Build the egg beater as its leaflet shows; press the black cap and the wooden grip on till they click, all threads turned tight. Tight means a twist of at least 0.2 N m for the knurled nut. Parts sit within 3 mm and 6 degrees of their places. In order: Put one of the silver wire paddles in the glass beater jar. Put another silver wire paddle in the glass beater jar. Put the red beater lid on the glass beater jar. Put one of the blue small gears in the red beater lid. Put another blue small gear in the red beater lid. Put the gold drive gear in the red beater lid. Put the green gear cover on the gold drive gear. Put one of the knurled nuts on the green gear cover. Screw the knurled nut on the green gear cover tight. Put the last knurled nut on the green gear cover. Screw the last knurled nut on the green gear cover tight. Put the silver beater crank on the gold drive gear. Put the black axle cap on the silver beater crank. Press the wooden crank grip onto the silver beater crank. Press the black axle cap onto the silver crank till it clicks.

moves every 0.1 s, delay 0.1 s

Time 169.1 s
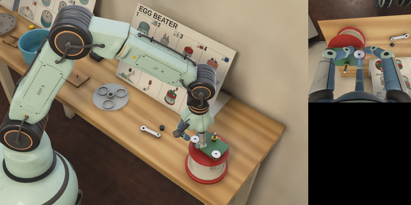C550 R536757438500600501469499595029t500475647i518511647m482511647e457659445

Ri496497500m505497500
Rt500513495i485491492m516491492
Rt500525488i472484480m529483479
Rt500532480i464480467m537479466
R500499500500504500500t500530481i466480469m535480468
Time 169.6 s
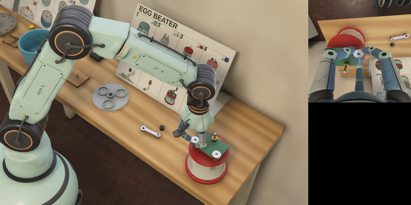C550 R536757438500600501469499595020t500479646i514508645m486508646e457659445

R500500500500523500500t500529482m533479469
R500500500500543500500i467478471m533479471
R499500500500552500500
R499501500500554500500
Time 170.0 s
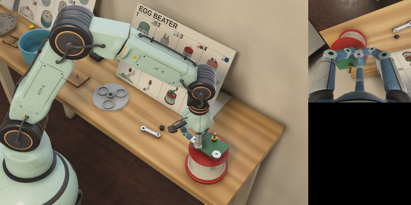C550 R536757438500600500513500599019t500479645i513509645m487508645e457659445

R499501499500553500500
R499501500500554500500
R498501500500554500500
R498501500501554500500
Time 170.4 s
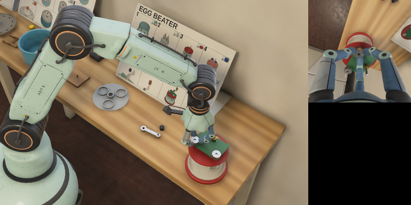C550 R537757438501600500575500566019t500480645i513510645m487508645e458659445

R498501500501554500500
R498501500500554500500i468477470m534480470
R498501501500554501500
R498501501501554500500
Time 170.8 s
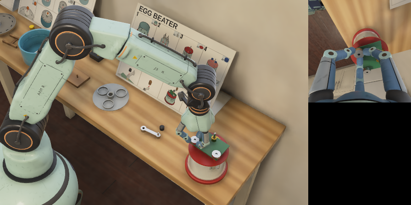C550 R537757437501600500599499490019t500480644i513510645m487509645e457659445

R498501502501555500500
R498500502500554500500
R499501501500553500500
R499501501501554500500i468476470m533479470
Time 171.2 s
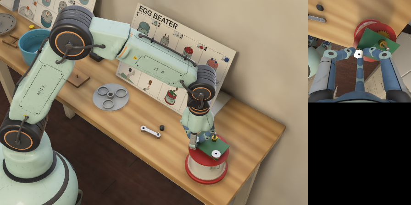C550 R537757437501600500552499414019t500480644i513510645m487509645e458659445

R499500501501554500500
R499501501500553500500
R500501501500553500500m532479471
R500500500500554500500
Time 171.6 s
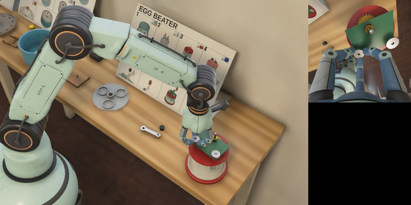C550 R536757438501600500473500404019t500480645i514509645m488509645e457659445

R500500499500554500500
R501501500500554500500
R501501500500553500500
R500500500500550500500
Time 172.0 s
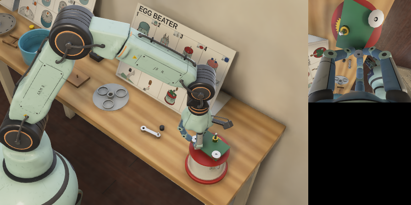C550 R536757438500600500416500446019t500479645i514509645m487508645e458659445

R501500499500531500500
R501501499500511500500
hold
hold
